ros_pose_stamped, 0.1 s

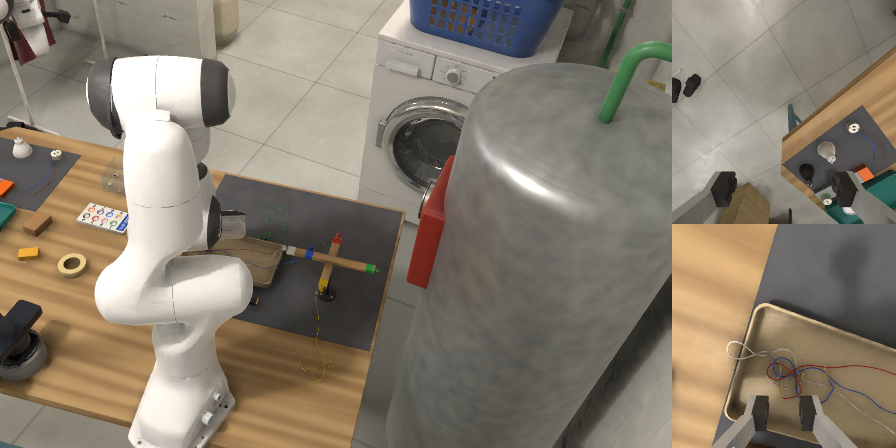R 396 -221 53, 20 7 -98, 41 -91 2, 25. L 722 419 227, 6 -2 -100, -62 -79 -2, 80. Camera -525 -775 1218, 68 17 -72, 32 -95 7
right_pose: {position: {x: 0.3965, y: -0.2213, z: 0.0528}, orientation: {x: -0.972, y: -0.212, z: -0.104, w: 0.014}}
right_gripper: {position: 0.0249}
left_pose: {position: {x: 0.7218, y: 0.4195, z: 0.2268}, orientation: {x: 0.945, y: -0.326, z: 0.031, w: 0.001}}
left_gripper: {position: 0.0800}

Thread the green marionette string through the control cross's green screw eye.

right_pose: {position: {x: 0.4207, y: -0.2344, z: 0.0683}, orientation: {x: -0.970, y: -0.178, z: -0.163, w: -0.006}}
right_gripper: {position: 0.0199}
left_pose: {position: {x: 0.7218, y: 0.4191, z: 0.2269}, orientation: {x: 0.945, y: -0.326, z: 0.031, w: 0.001}}
